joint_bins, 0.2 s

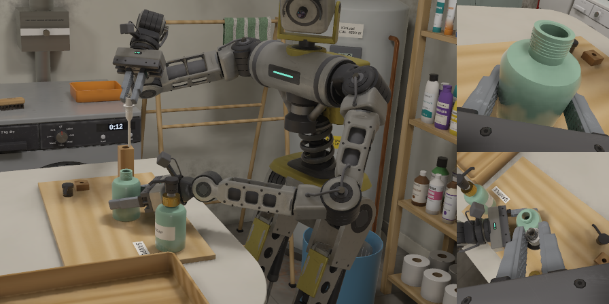R joints 69 33 -40 111 -114 90 21, 505 -85 271, 54 46 -71, 65 -76 0, 15. L joints 42 28 -60 91 -139 18 9, 566 -18 56, 64 -72 -26, -75 -66 0, 63. Torso joints 431. Base. Camera 1234 1238 653, -58 -75 -32, -80 60 4

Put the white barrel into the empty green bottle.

129 125 126 125 127 126 126 19 128 128 128 128 128 128 128 122 128 128 128 128
